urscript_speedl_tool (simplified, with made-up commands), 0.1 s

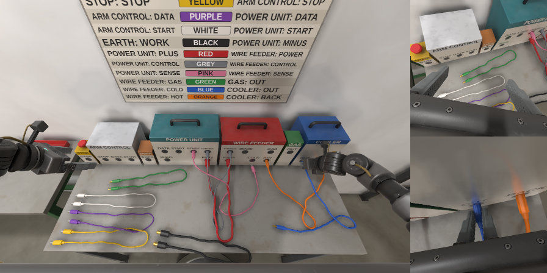R 486 762 440, 1 87 50, 100 0 -1, 14. L -415 504 315, 28 82 50, 88 0 -48, 110. Base. Head 0 51. Camera 820, 0 78 63, 100 0 0

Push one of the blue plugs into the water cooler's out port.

right: speedl(in_tool([0.009, 0.003, 0.004, 0.00, 0.00, 0.00]), a=5)
right: rq_move(255)
left: speedl(in_tool([0.000, 0.000, 0.000, 0.00, 0.00, 0.00]), a=5)
left: rq_move(0)
set_base([0.000, 0.000, 0.00])
set_head([0.00, 0.00])
